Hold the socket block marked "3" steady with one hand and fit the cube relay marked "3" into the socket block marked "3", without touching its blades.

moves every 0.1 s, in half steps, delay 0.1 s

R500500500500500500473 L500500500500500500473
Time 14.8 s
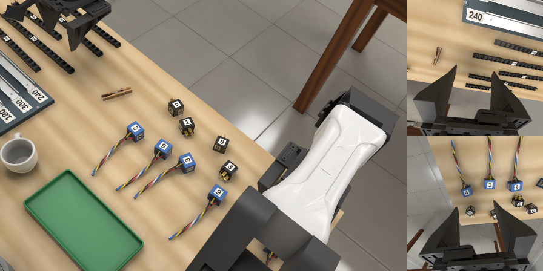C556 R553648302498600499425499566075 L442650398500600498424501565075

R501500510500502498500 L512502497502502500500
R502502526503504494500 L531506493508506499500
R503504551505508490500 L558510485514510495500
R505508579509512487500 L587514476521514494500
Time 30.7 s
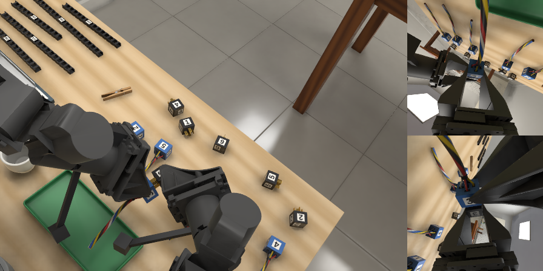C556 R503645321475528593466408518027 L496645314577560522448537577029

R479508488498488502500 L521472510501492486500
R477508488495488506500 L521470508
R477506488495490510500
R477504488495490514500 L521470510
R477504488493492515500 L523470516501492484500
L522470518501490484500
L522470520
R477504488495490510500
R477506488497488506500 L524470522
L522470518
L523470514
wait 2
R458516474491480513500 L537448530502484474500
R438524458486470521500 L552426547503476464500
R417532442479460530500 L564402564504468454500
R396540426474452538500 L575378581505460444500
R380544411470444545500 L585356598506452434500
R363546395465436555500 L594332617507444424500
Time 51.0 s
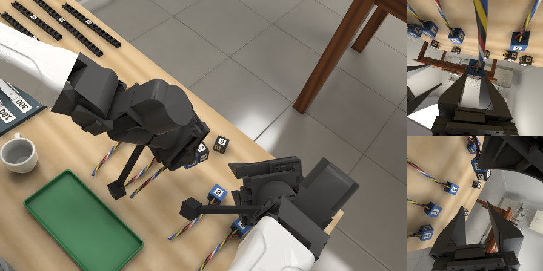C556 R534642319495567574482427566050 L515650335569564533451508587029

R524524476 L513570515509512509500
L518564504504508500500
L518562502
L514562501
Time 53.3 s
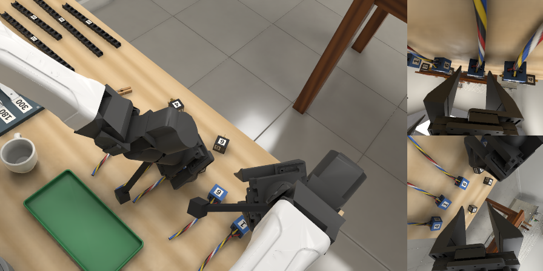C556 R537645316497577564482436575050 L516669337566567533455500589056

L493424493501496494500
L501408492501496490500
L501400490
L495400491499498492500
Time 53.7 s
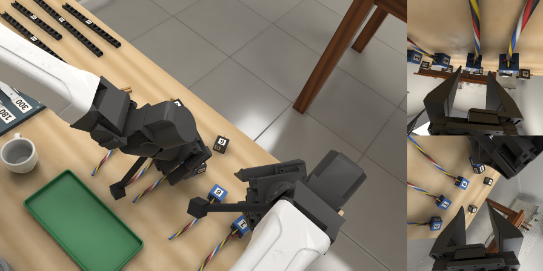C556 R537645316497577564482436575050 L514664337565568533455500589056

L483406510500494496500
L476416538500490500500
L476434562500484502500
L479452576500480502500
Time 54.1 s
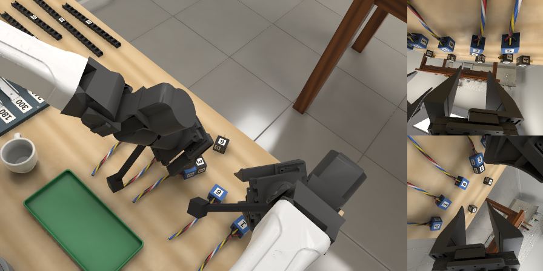C556 R537645316497577564482436575050 L513653338566567534454501589056

L483468581500480502500
L484476567500482500500
L488476541
hold
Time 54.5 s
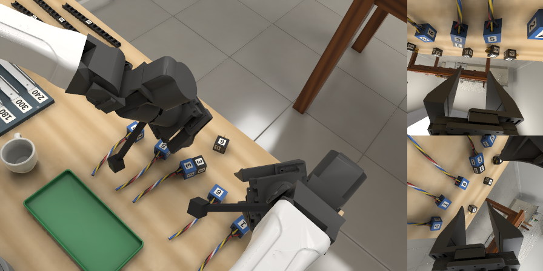C556 R537645316497577564482436575050 L511652348561568539447499585056

hold
hold
hold
hold
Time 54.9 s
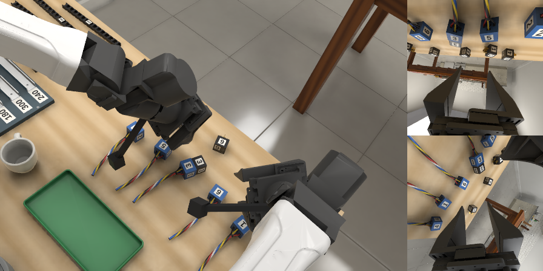C556 R537645316497577564482436575050 L511652349561568540446499584056

hold
hold
hold
hold
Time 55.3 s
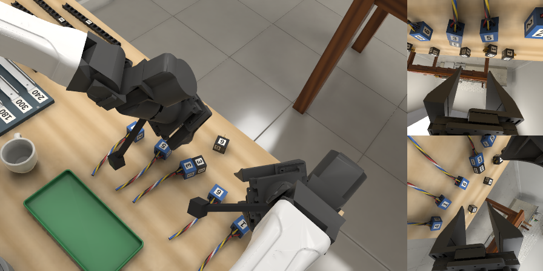C556 R537645316497577564482436575050 L511652349561568540446499584056

done
